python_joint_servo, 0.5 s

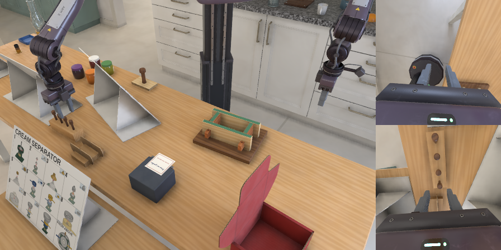R joints 42 77 -79 50 -54 14 18, 316 -673 943, -1 0 -100, -76 65 0, 40. L joints 85 62 -121 100 -55 -7 0, 406 334 972, -1 -1 -100, 81 -58 0, 34. Torso joints 945. Base. Camera 1306 -225 1666, -76 3 -65, 7 100 -4
right.servo_j([0.727, 1.336, -1.384, 0.881, -0.951, 0.243, 0.307])
right.gripper.move(0.040)
left.servo_j([1.479, 1.086, -2.117, 1.737, -0.954, -0.128, -0.004])
left.gripper.move(0.034)
torso.move(0.945)
base.move(0.000, 0.000, 0.000)

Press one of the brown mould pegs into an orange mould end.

right.servo_j([0.707, 1.344, -1.386, 0.896, -0.929, 0.246, 0.310])
left.servo_j([1.482, 1.096, -2.118, 1.729, -0.956, -0.123, -0.019])
